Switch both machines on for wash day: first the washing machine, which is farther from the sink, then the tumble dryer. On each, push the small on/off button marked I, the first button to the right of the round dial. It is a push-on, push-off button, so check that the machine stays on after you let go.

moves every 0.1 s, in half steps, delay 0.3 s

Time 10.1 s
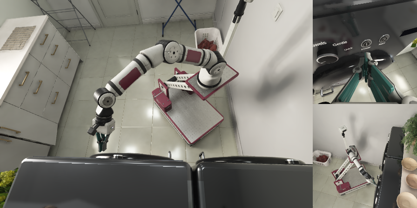C564 R413665278475571434407501536000e494627377

hold
hold
hold
R504494503
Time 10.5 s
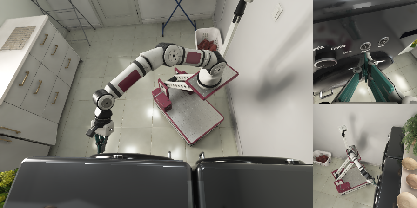C564 R413665277474571434407501537000e495627376

R505494502e497500508
hold
hold
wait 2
R493502495
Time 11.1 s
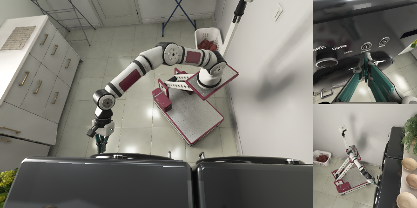C564 R413665278474571434407501537000e494627377

R485506490
R487506489
R494500489
R500498487
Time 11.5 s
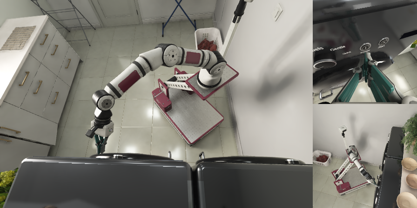C564 R411666276474571434407501537000e493630375

R500498487
R500496487
R502496487
R502496487
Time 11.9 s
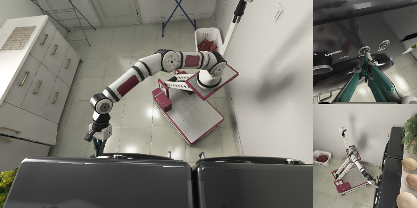C564 R410667273474571434407501537000e492634371

R502496487
R503496501
R504496520
R503496537
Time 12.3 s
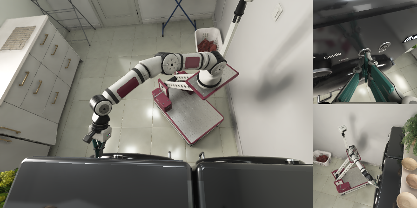C564 R410667273474571435407500538000e492635369

R504494543
R505496527
R503496510
R503498501
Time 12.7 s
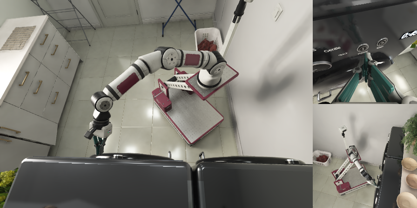C564 R410666278474571434407500537000e493629376

hold
R503496510500500500518
R506490546
R510480587500500500540
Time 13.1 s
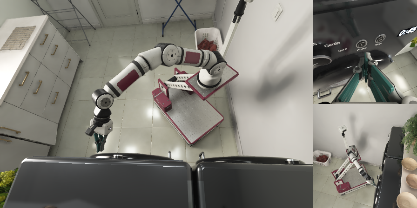C564 R411666279474571434407501537000e493629377

R514468608501500502540
R516466600500500500540e527454581
R513470577500498500540e519470562
R509478552502498499540e513482538
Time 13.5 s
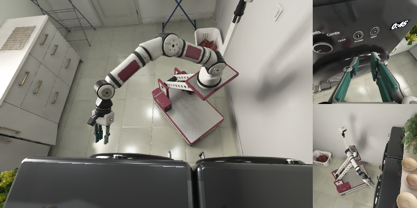C564 R412663295473570434407500538054e497619391

R508486523502500499539
R505494509
hold
hold
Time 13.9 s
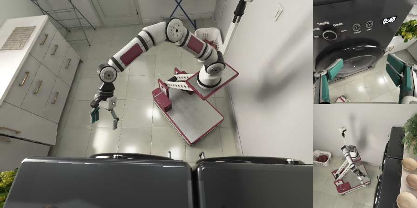C564 R414658307474571434407500537120e501614400

hold
hold
hold
hold
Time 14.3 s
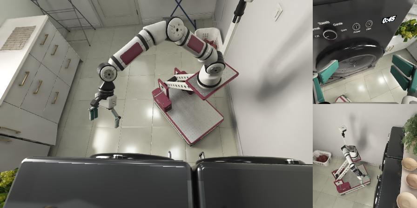C564 R414659307474571435407500537120e501614400

hold
hold
hold
hold
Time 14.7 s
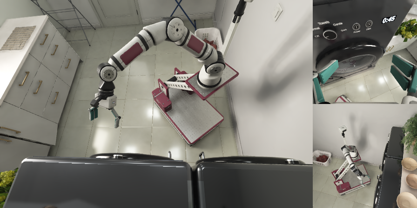C564 R414659307474571435407500537120e501614400

hold
hold
hold
hold
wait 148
done
